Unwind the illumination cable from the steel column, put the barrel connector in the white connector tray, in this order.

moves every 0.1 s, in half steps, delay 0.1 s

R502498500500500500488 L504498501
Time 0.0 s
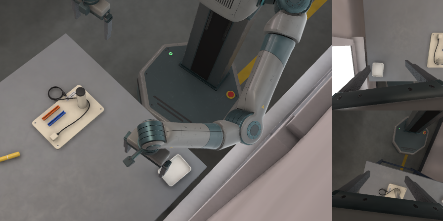C567 R474858482500600500581500441128e435807555 L523863358500600500419500559128e600827379

R494506487500518500500 L500494500500500502500
R481522465502548498488 L494486497497500504500e497486495
R468534443505574497500 L485470494495502505500e498464488
R462542432505586495488 L475452490493502509500e501440478
R458542427503590494500 L466432487490502513500e502422474
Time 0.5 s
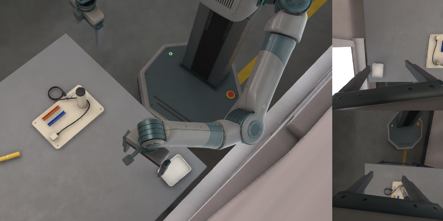C567 R471862476502600502561500421093e435810552 L522861357498600498419500559128e600826378

R460542429501590494488 L458416486489502517500e502412474
R460542429501590494500 L451402487487504520500e500402476
R460542429499590496489 L449392486487504520500e499402482
R459542425499590496500 L449386488485504522500e487418490
R502498500500500500500 L504498501500500500500
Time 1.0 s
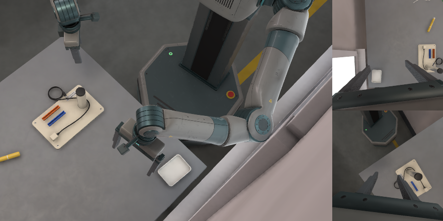C567 R460872459508600500493500400070e436817541 L513845354488599490421496561128e601807373

hold
hold
hold
hold
R502500498500502500497 L496500497
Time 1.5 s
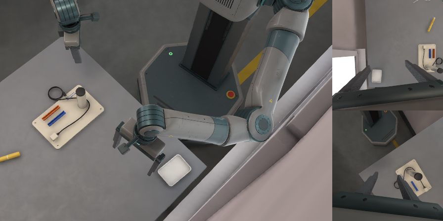C567 R462870462508600501506500400070e436816543 L513844354488599490421496561128e600807373

R496506487500516500500 L475494490500500502500
R489514476500530498496 L450484482497500504500
R483518467500542498500 L435470476495500505500
R479522463498546498497 L431458473493502507500
R480522461498546498500 L437444472491502509500
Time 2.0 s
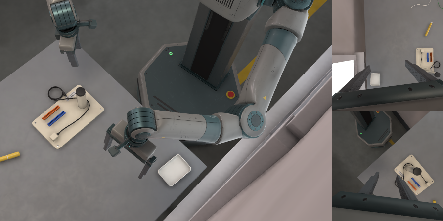C567 R459874457509600500486501401060e436818540 L503841350486598489421495561128e591803376

R482522461498546498496 L444434471488502512500
R482520461498546498500 L452426472488502514500
R481520463498548498497 L456422473487502516500
R480522461496546497500 L463420474487502516500
R480526461496546497496 L467418477487502516500
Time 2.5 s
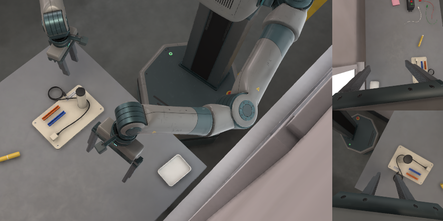C567 R455878450511599496456501410053e437821537 L493828345478596482423494563128e585795378

R480530461496546499500 L473420480488502514500e491454507
R480532461496546499497 L478424483488504514500
R479540463498548500500 L484432483488504512500
R479548463498546500500 L490442486490502511500
R483562467498540500500 L493456491
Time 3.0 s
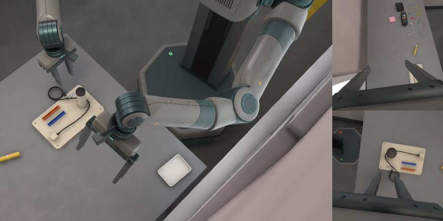C567 R450887441510599491426501433046e440826532 L486811340467591474425491566128e584785379

R486566474496530499500 L497470495495500505500
R492550487498518500500 L500484498
R499524494498508502497
R502504498498502502497
hold
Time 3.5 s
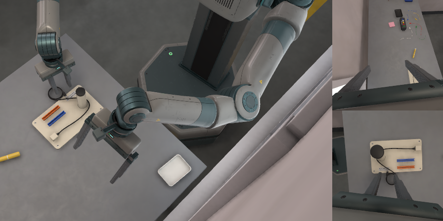C567 R448896437509599488417501444043e442831530 L485808339465590472425491566128e584783379

R502498502
hold
hold
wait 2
R506494501 L508496501
hold
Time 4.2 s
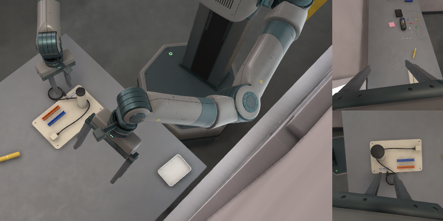C567 R448896437509599487417500444043e442831531 L486808339465590472425491566128e584783379

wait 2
L504498503
hold
R502500500500500500486
R500518502
R499540504502502500488
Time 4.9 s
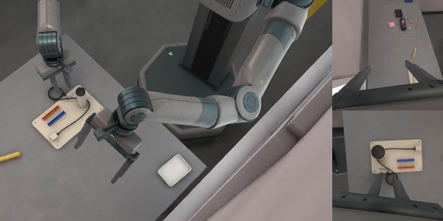C567 R448896437509599487417500444029e442831531 L486808340465590472425491566128e584783379

R497556506
R499558506
R499550504
R502540502
R502524500
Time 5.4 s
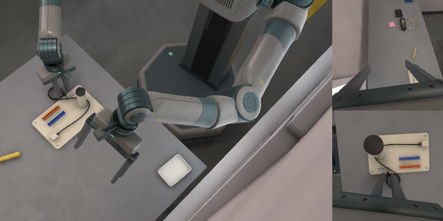C567 R447907438509599488417501444023e443835531 L486808340465590472425491566128e584783379

hold
hold
R502498500500500502477
hold
hold
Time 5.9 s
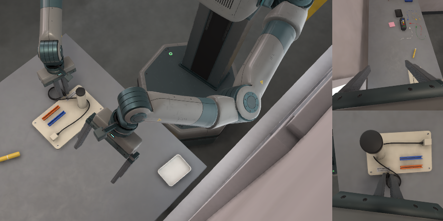C567 R447910438508599488417500444008e444836531 L486808340465590472425491566128e584783379

hold
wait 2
R502464500498500500500
R504430501
R510392503
R521376507498498498500
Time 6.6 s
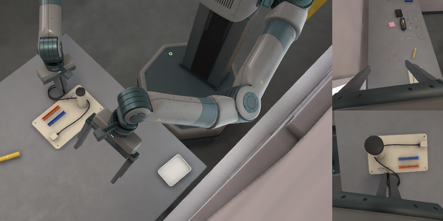C567 R447903438508599487417499444007e443835532 L486808340465590472425491566128e584783379

R539370512497498495500
R558376517497498495500
R574392521495498495500
R578410522495498495500
R558444517497498495500
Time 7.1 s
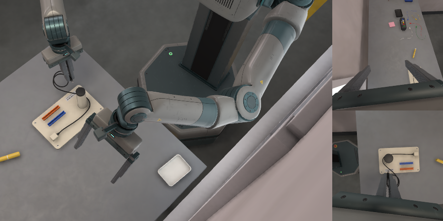C567 R457878441510598484417499443007e439825535 L486808340465590472425491566128e584783379

R533470509
hold
hold
hold
R541486494496490497500
